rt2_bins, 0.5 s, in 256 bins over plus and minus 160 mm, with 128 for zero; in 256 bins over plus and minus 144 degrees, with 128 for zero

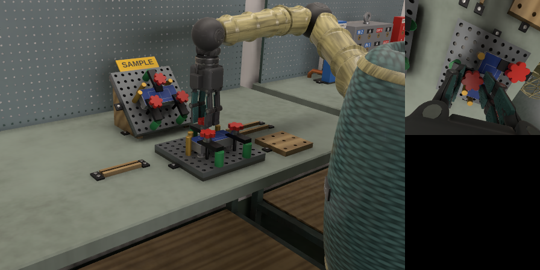R 499 -336 111, 0 0 -100, -81 59 0, 41. Base. Camera 342 773 489, 14 -92 -36, -99 -16 3

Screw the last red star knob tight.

0 128 128 128 128 128 79 183 128 128 128
